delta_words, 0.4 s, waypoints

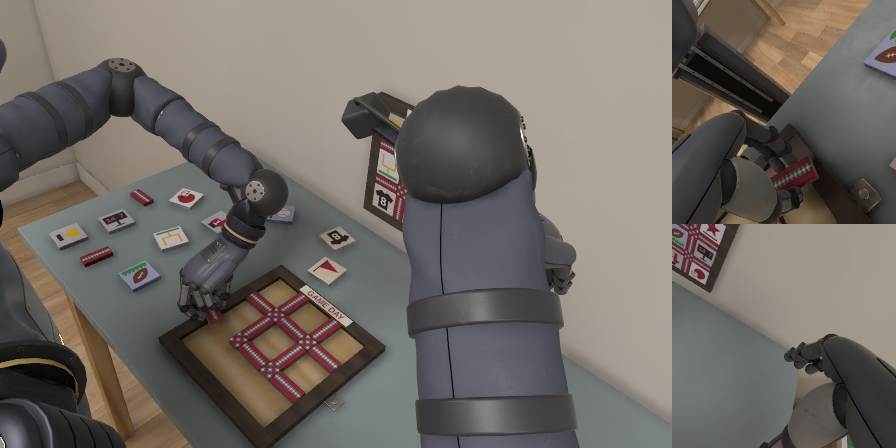R 153 344 335, 0 100 0, 78 0 62, 96, tips 15 -12 123, 21 106 124, 4 106 125, -13 107 122, -28 104 102. L -165 671 607, 4 100 -9, 84 1 55, 20, tips 15 -29 125, 24 -63 126, 6 -65 125, -10 -41 60, -22 -40 54. Camera 721, 4 62 78, 100 -7 0

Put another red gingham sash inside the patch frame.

R near 1t500500500 L right 22 down 12 near 12 tipnear 1 ccw 15 tipright 1 close 14t501493498i499505499m500502499r500500500l501500500
